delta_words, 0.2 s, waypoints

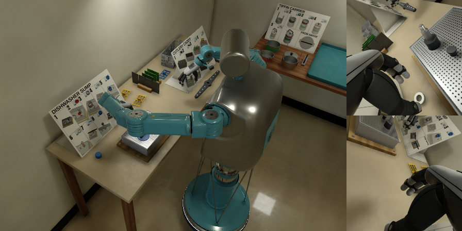R 137 1107 1377, 0 100 0, -95 0 -30, 70, tips 15 4 124, 24 89 125, 6 89 125. L -222 1132 1091, 0 100 -1, -50 -1 -86, 50, tips 15 -14 125, 24 -79 126, 6 -79 125. Base. Camera 1241, 3 71 70, 100 -4 0

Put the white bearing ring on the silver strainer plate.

R down 1 open 1t500500500i500500500m500500500 L left 8 down 15 away 22 ccw 20 close 1t500500500i500500500m500500500 B500500500
